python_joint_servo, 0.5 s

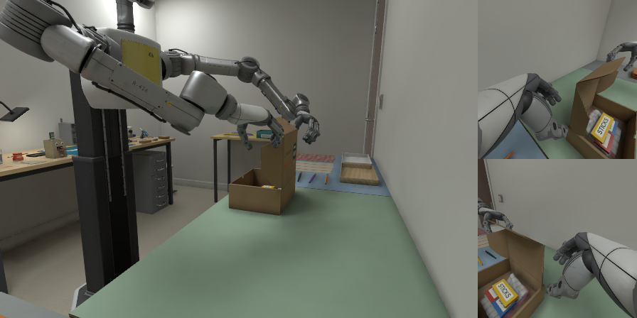R joints 61 70 -87 98 -12 4 128, 671 -189 241, 4 57 -82, 92 30 25, 52, tips 13 17 134, 25 85 135, 6 85 136, -12 85 131. L joints 78 56 -115 72 20 35 109, 721 193 212, -24 -57 -78, -85 51 -12, 52, tips 13 -16 134, 25 -84 135, 7 -85 135, -11 -85 131. Torso joints 809. Base. Camera 890 -942 344, -35 92 -19, 93 36 0
right.servo_j([1.058, 1.215, -1.527, 1.708, -0.209, 0.064, 2.233])
right.gripper.move(0.052)
right.move_thumb(0.013, 0.017, 0.134)
right.move_index(0.025, 0.085, 0.135)
right.move_middle(0.006, 0.085, 0.136)
right.move_ring(-0.012, 0.085, 0.131)
left.servo_j([1.358, 0.980, -2.011, 1.264, 0.348, 0.610, 1.894])
left.gripper.move(0.052)
left.move_thumb(0.013, -0.016, 0.134)
left.move_index(0.025, -0.084, 0.135)
left.move_middle(0.007, -0.085, 0.135)
left.move_ring(-0.011, -0.085, 0.131)
torso.move(0.809)
base.move(0.000, 0.000, 0.000)

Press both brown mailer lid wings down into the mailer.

right.servo_j([1.169, 0.999, -1.661, 1.261, -0.100, 0.549, 2.199])
right.move_thumb(0.013, 0.016, 0.134)
right.move_ring(-0.012, 0.086, 0.131)
left.servo_j([1.356, 0.986, -2.004, 1.278, 0.347, 0.597, 1.890])
left.move_index(0.024, -0.085, 0.135)
left.move_middle(0.007, -0.084, 0.135)
